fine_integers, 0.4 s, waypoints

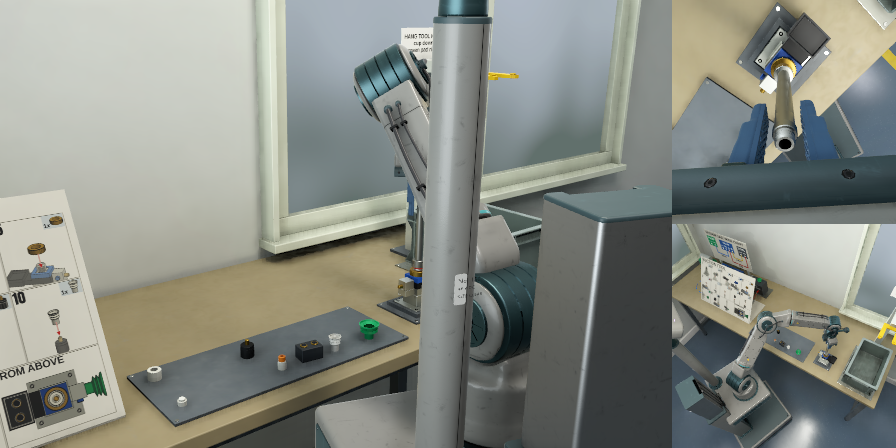R 617 -145 218, -1 -1 -100, -43 -90 1, 27. Base. Camera -665 463 610, 91 -30 -29, -31 -95 1
61749,-14535,21764,30558,-6987,-107,2699,0,0,0

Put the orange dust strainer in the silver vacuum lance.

60799,-14224,26764,31149,-4823,-75,2698,35,-1,-1
